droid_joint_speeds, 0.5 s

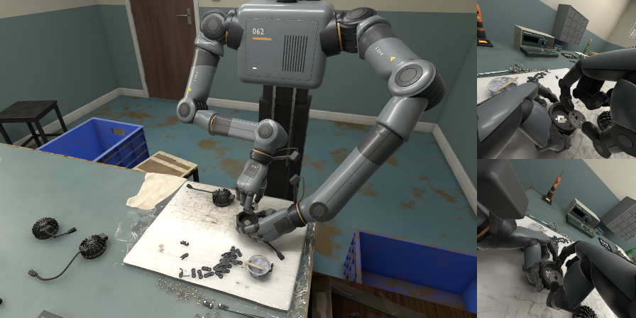R joints 21 20 -68 106 -10 -96 92, 443 7 66, 0 0 -100, 94 -33 0, 11, tips 18 26 108, 25 63 109, 6 44 68, -13 41 60. L joints 71 43 -115 77 -144 -25 -71, 470 10 24, -40 -69 -61, -90 44 9, 41, tips 17 -8 124, 27 -88 125, 6 -44 75, -13 -40 67. Torso joints 712. Camera 1024 155 645, -78 -26 -56, -30 95 -1

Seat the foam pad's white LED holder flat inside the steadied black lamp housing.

[0.05, 0.08, 0.03, -0.09, 0.08, 0.23, -0.10, 1.00, -0.001, 0.002, 0.000, 0.000, 0.000, 0.000, 0.000, 0.002, -0.003, 0.000, 0.003, -0.002, 0.00, 0.00, 0.00, 0.00, 0.00, 0.00, 0.00, 0.75, 0.000, -0.013, 0.000, -0.003, 0.012, 0.000, 0.000, 0.001, -0.007, 0.000, 0.000, -0.006, 0.000]
